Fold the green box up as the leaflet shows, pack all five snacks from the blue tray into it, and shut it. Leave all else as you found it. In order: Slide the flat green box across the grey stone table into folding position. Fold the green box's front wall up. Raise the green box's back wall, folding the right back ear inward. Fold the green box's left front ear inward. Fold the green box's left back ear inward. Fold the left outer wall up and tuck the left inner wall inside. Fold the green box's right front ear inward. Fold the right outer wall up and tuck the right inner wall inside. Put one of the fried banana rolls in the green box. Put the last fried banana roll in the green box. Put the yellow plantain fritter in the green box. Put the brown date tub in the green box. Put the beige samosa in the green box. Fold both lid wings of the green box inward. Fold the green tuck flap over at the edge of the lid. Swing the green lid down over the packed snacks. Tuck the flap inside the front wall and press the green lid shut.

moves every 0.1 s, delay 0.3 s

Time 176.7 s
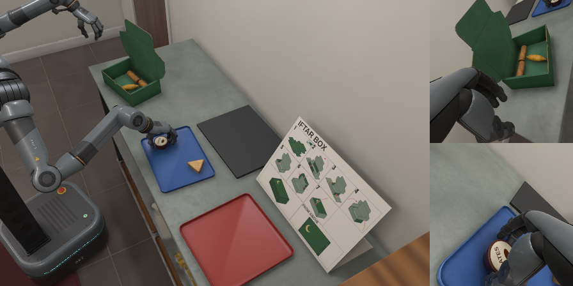C547 R445777514501600500583499555059t517507624i527585625m506580625r484580621e358748443 L350739653500600500402500521036t517479623i526427625m506427624r485427621e248719633

Rt500498500i500496500m500500499r500495500
Ri500495500r500495500
Ri500495500r500495500
Ri499494499r500495500
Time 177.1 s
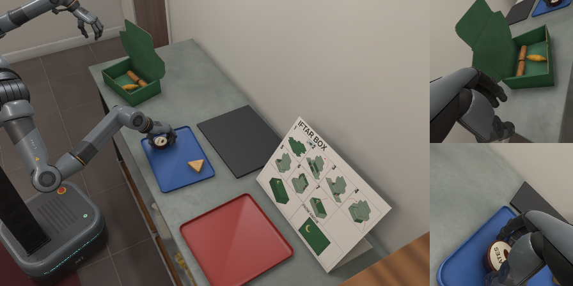C547 R445777514501600500583499555054t517508624i527581625m506576625r485574621e358748443 L350739653500600500402500521036t517479623i526427625m506427624r485427621e248719633

Ri499493500r500495500
Ri500497500r500495500
Rt501505500r500504500
Rt501509500i500498499m500499500
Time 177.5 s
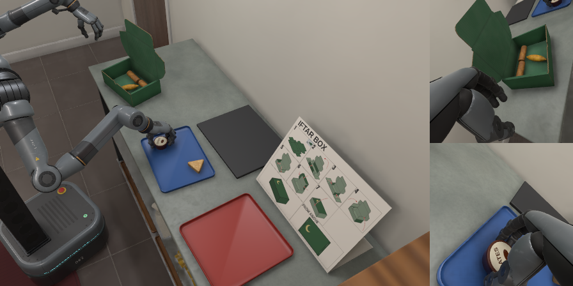C547 R445777514501600500583499555053t516506624i526574625m506577624r486567621e358748443 L350739653500600500402500521036t517479623i526427625m506427624r485427621e248719633

Rt501508500
Rt500508500i500494499m500497500r500499500
Rr500498500
Ri499493499m500497500
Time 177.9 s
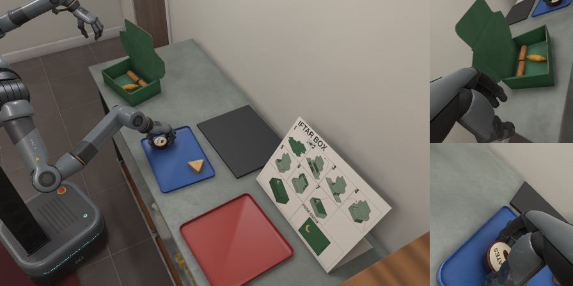C547 R445777514501600500583499555051t517508624i526574625m506577624r485569621e358748443 L350739653500600500402500521036t517479623i526427625m506427624r485427621e248719633

hold
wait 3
R500499499
hold
hold
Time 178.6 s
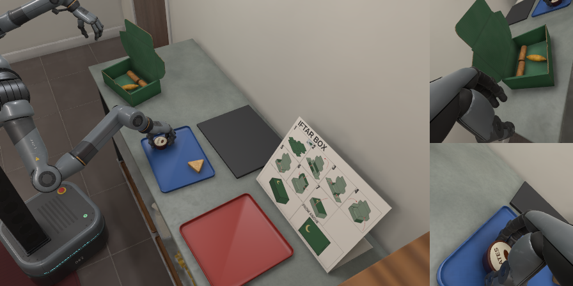C547 R445777514501600500583499555050t516508624i526573625m506576624r486568621e358748444 L350739653500600500402500521036t517479623i526427625m506427624r485427621e248719633

R499497500
R499485500
R500470501
R498458506
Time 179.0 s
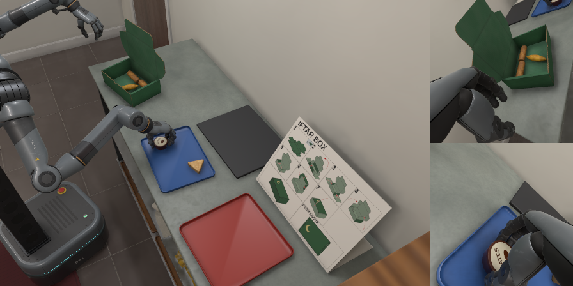C547 R445776514501600500583499555050t516508624i526573625m506576624r486568621e358748443 L350739653500600500402500521036t517479623i526427625m506427624r485427621e248719633

R496453513
R491465528500498500500
R486479542500497501500
R483488550500497500500
